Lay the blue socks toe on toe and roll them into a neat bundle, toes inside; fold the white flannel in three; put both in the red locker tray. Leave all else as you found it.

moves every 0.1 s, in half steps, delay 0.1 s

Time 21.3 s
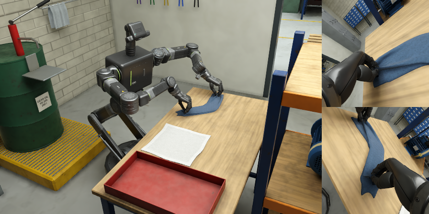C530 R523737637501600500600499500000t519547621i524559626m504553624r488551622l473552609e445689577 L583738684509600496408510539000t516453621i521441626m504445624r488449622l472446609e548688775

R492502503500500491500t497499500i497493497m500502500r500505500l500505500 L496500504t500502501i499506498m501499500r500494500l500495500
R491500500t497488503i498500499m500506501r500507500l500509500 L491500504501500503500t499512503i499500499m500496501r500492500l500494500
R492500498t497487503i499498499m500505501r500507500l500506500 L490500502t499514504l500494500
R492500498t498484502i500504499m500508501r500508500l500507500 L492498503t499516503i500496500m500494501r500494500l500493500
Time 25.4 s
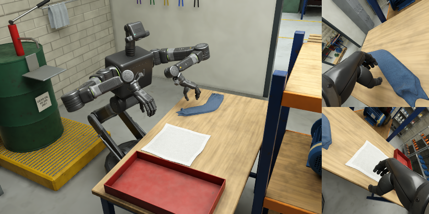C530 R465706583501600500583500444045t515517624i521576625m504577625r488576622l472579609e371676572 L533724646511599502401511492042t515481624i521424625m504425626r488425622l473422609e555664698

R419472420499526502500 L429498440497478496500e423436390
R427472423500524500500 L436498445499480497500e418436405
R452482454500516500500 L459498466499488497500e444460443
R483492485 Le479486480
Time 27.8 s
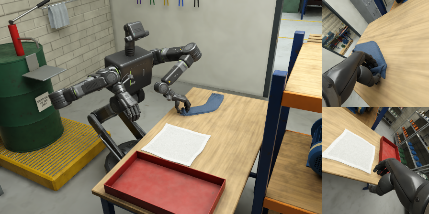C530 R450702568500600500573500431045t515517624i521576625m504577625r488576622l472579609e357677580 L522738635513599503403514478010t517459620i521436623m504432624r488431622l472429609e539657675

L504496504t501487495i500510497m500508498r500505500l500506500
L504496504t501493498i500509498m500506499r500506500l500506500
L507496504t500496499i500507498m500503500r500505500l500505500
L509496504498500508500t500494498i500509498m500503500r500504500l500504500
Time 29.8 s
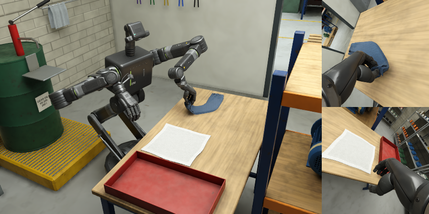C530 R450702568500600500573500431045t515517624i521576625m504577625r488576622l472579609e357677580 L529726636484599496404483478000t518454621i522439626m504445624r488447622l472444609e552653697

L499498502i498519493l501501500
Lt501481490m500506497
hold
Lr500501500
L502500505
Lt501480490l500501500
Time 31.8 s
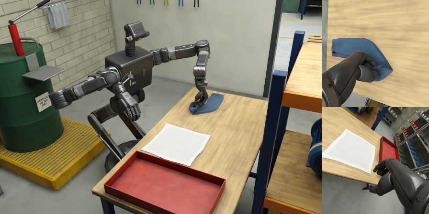C530 R450702568500600500573500431045t515517624i521576625m504577625r488576622l472579609e357677580 L543733640442580487422441482000t517454621i521439626m504446624r488448622l473446609e561668721

L507494504t498522503i500490499m500488500r500483500l500486500
L505492503t498525503i499489500m500486501r500490500l500488500e498490499
L505492503t499517502r500492500l501492499
L507492504t499506501l500494500
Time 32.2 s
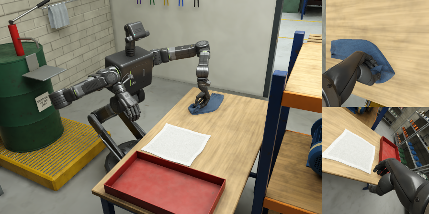C530 R450702568500600500573500431045t515517624i521576625m504577625r488576622l472579609e357677580 L544732641441580487422440482029t515475624i521430625m504431625r487432622l472431610e561667721

L509492504r500497500l500496500
L509488504499500497500t500501500m500498500r500498500l500497500
L511470505502500487500t500506500i501494500m500493500r500493500l500492500
L511454505505500476500t500510500i501490500m500490500r500489500l501492500
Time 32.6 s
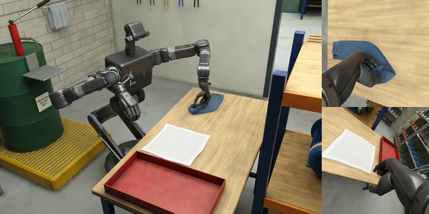C530 R450702568500600500573500431045t515517624i521576625m504577625r488576622l472579609e357677580 L546730641443581487421441482036t515479625i520428625m504428625r487428622l472425609e561665722

L499454502509498464500l500493500
L483468498512498457500l500496500
L470478494512498453500
L463486493513498451500e470454425
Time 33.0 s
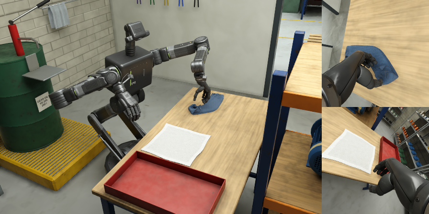C530 R450702568500600500573500431045t515517624i521576625m504577625r488576622l472579609e357677580 L546723641466594492409465478054t515488625i521419625m504419625r487417622l472416610e558657714

L459490493513498451500e464458415
L457492492513498451500e452456404
L455494491512496450500e437454397
L457492492512496450500e423454395
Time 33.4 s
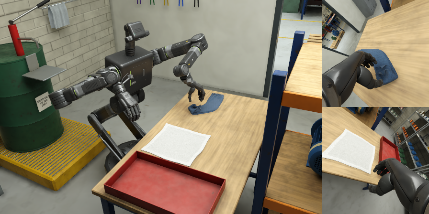C530 R450702568500600500573500431045t515517624i521576625m504577625r488576622l472579609e357677580 L539721639501600501403501475055t515488625i521418625m504418625r487417622l472416610e548647695

L459494493513496451500
L461494494512498453500e421482407
L475496496508500470500e442492437
L491496500504500488500e474494476
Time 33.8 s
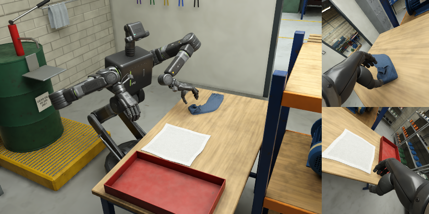C530 R450702568500600500573500431045t515517624i521576625m504577625r488576622l472579609e357677580 L532720638535593509410536475055t515488625i521418625m504418625r487417622l472416610e533643677

Le496500496
hold
hold
hold
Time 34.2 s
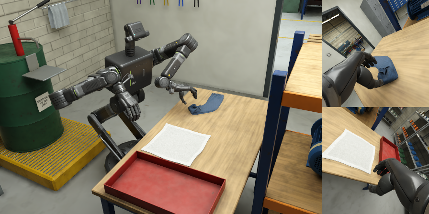C530 R450702568500600500573500431045t515517624i521576625m504577625r488576622l472579609e357677580 L532720638537593510411538475055t515488625i521418625m504418625r487417622l472416610e533642677

L501526503t500496500i500503500m500503500r500503500l500501500
L504552504500498500500i500502500m500501500r500504500l500504500
L506562505t501488499i499505500m500502500
L504556504t500498500i500501500
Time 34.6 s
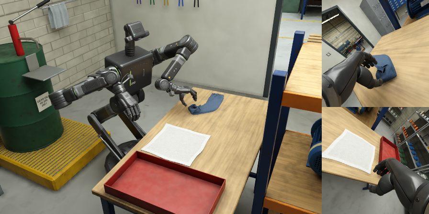C530 R450702568500600500573500431045t515517624i521576625m504577625r488576622l472579609e357677580 L533728638536592511411538475047t515483625i521421625m504420625r487421622l473419610e533648674

L502546505t500492499i500505500m500504500
L503534504t500502500i500503500m500502500r500503500l500501500e497518487
L504518504t500499500i500501500m500501500r500506500l500506500
L505506503t500495500i500503500m500501500r500507500l500507500
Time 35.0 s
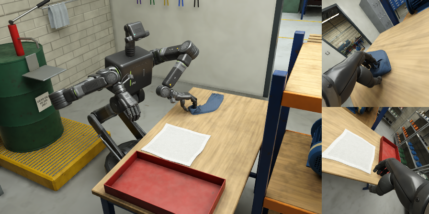C530 R450702568500600500573500431045t515517624i521576625m504577625r488576622l472579609e357677580 L533736638536593511411538475040t515479624i521425625m504423625r487423622l472421610e533653672

L506502505t500499500m500505500r500503500l500501500
L506502505t500496500i500504500m500502500r500503500l500503500
L506500505t501488497i500508498m500504499r500504500l500504500
L507502504t502479494i499512497m500506498
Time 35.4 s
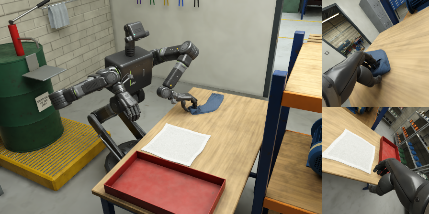C530 R450702568500600500573500431045t515517624i521576625m504577625r488576622l472579609e357677580 L534737639536593511411538474033t515475624i521429625m504426625r487429622l472426610e534653672

Lt502474491i499515496m500509498r500504500l500504499
L504500504i500511497m500508499r500504500l500504500
L504500504t501488495i500509498m500506499r500504500l500504500
L504500504t501489496i500510498m500506499r500504500l500504500
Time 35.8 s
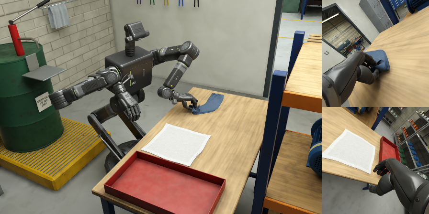C530 R450702568500600500573500431045t515517624i521576625m504577625r488576622l472579609e357677580 L536737639536593511411538474004t517455619i521438623m504434624r487434622l472432609e535653673

L504502504t501488495i500512497m500506499r500504500l500504500
L506502505t501486494i500512496m500506499r500504500l500503500
L506502505t501485494i499513496m501507499r500503500l500503500
L505502503t501485493r500503500l500503500
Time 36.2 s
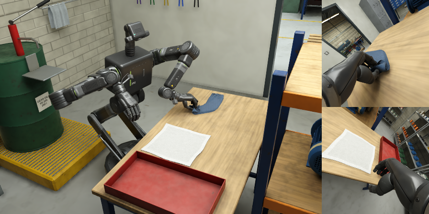C530 R450702568500600500573500431045t515517624i521576625m504577625r488576622l472579609e357677580 L537738639536592511411538474003t517456620i521439624m504436624r487439622l472437609e535653673

L504502502t501484493i499514495m500507498
L504500504498500504500t501483492i500515495m500507498r500503500l500502500
L513486506494500521500l500502500
L521470508488500538500i499516495m500507498
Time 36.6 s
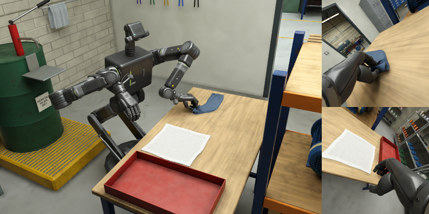C530 R450702568500600500573500431045t515517624i521576625m504577625r488576622l472579609e357677580 L537738640534593510410536474002t517455620i521439625m504438624r487442622l472440609e538652676

L526460511485500548500t501482491m500507497l500502500
L525460512484500550500t501481491i499516494m500507497r500501500
L528464512484500550500i499517494r500502500
L532470512485500548500t502480491m501507498l500501500e542502604
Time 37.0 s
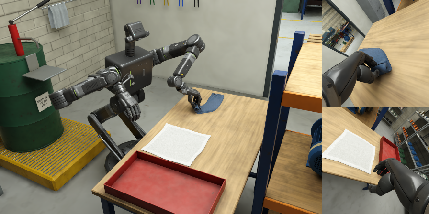C530 R450702568500600500573500431045t515517624i521576625m504577625r488576622l472579609e357677580 L541731641501600501404501472001t517456621i521440625m504439624r487443622l472442609e550649699

L538480512485500548500t502480490
L540486513485500548500t502479489i499517493m501508497r500501500l500501500
L546496516486500547500t502478489i499518493r500501500l500502500
L549502518488500543500
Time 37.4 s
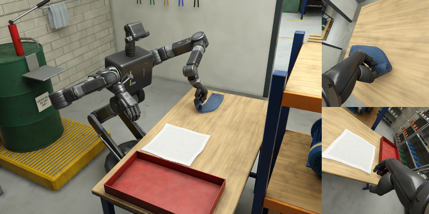C530 R450702568500600500573500431045t515517624i521576625m504577625r488576622l472579609e357677580 L548727643467594490410466474001t517456622i520441625m504440625r487445622l472443609e558654717

L549510518489500535500
L549518518492500525500r500501500
L546522516494500517500i501518493
L542522514496500513500t502478489m500507497
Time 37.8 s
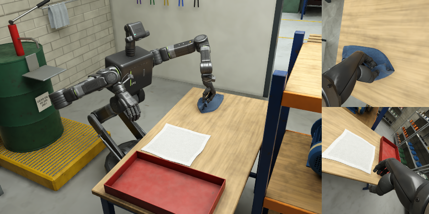C530 R450702568500600500573500431045t515517624i521576625m504577625r488576622l472579609e357677580 L558730646445582484421443477001t516457622i520441626m504441624r487446622l472444609e560662726

L529512510t501487495i501511496m500503499r500496500l500496500
L515500505498500504500t499506500i500498499m500494500r500489500l500488500
L507492504t498519503i500489500m500489501r500484500l500485500
L506490505t498522503i499487500m500489501r501490499
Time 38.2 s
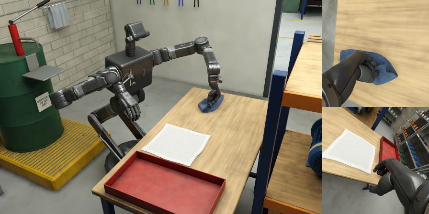C530 R450702568500600500573500431045t515517624i521576625m504577625r488576622l472579609e357677580 L563731647442580483424440478006t517460622i521440625m504437625r487439622l472436610e561664728

L507492504r500492500l501492500
L507492504t500506500i500496500m500498500r500496500
L507492504
L507488504502500496500e497488496
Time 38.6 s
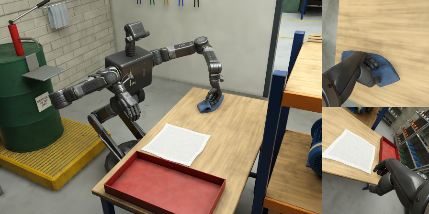C530 R450702568500600500573500431045t515517624i521576625m504577625r488576622l472579609e357677580 L564730647442580483423440478035t515478625i521428625m504429626r487428622l473426610e561664728

L511470505504500487500t500506500i500495500m500494500r500494500l500494500e494472495
L511452505509498473500t500510500i500490500m500489500r500490500l500492500
L496456503515492465500m500491500r500491500l500492500
L478468496518488460500l500495500
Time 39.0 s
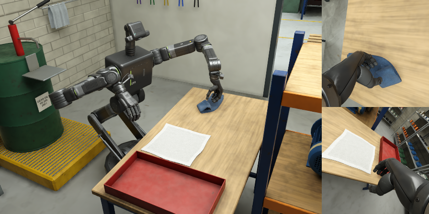C530 R450702568500600500573500431045t515517624i521576625m504577625r488576622l472579609e357677580 L567724648453587486417451474049t515485625i521421625m504421626r487421622l473419610e559657726

L465482489522486455500
L457488488523484453500
L455492487523482453500e468460408
L455494487522482455500e461466400
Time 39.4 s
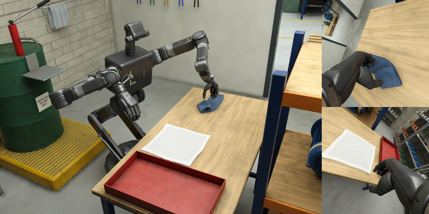C530 R450702568500600500573500431045t515517624i521576625m504577625r488576622l472579609e357677580 L561721646484599497410484460054t515488624i521418625m504418626r487418622l473416610e554648711

L454496488522482455500e454476394
L454496488522482455500e449488392
L455498487523482453500e443498391
L460498487521482457500e442510397
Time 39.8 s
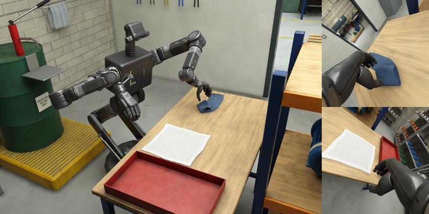C530 R450702568500600500573500431045t515517624i521576625m504577625r488576622l472579609e357677580 L553720644516598513416520449054t515488624i521418625m504418626r487418622l473416610e543645689

L472498493513490473500e459508435
L489498499e485504477
hold
L502498505500500500500
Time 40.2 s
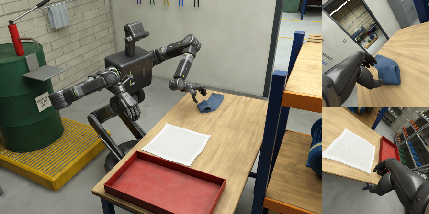C530 R450702568500600500573500431045t515517624i521576625m504577625r488576622l472579609e357677580 L548720642531593522424538446054t515488624i521418625m504418626r487418622l473416610e538646681

hold
hold
L499526502499498502500
L497550505499496502500
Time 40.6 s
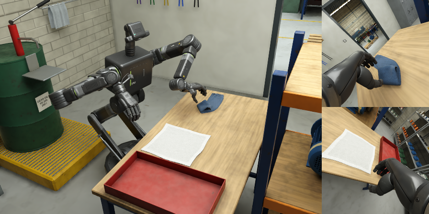C530 R450702568500600500573500431045t515517624i521576625m504577625r488576622l472579609e357677580 L548720643531592522425538446054t515488624i521418625m504418626r487418622l473416610e539647680

L496562507500496500500
L497554505
L498544504
L500532504t500498500i500503500m500503500r500503500l500501500
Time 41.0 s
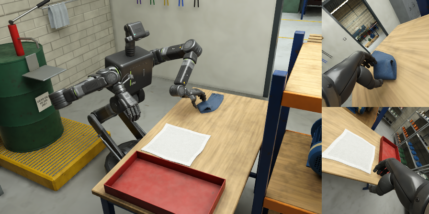C530 R450702568500600500573500431045t515517624i521576625m504577625r488576622l472579609e357677580 L548732643530593523426538445054t515488624i521418625m504418626r487418622l473416610e540655677

L502518505t500494500i500502500m500501500r500506500l500506500
L504506504t500497500i500502500m500502500r500502500l500500499
L506504505t500498500i500501500r500504500l500504499
L506504505500498500500t500492499i500505499m500504499r500504500l500505500
